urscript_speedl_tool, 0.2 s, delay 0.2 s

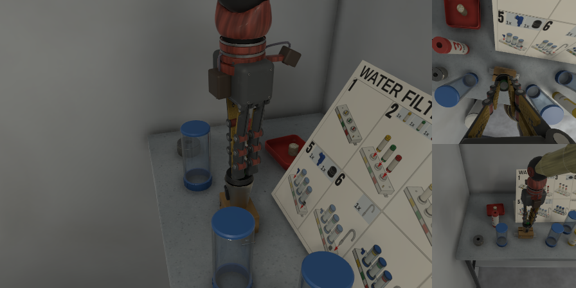R 35 341 496, 0 100 1, 46 1 -89, 20. Camera 474, -1 53 85, 100 1 0

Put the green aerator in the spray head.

speedl(in_tool([0.000, 0.000, 0.000, 0.00, 0.00, 0.00]), a=5)
rq_move(192)
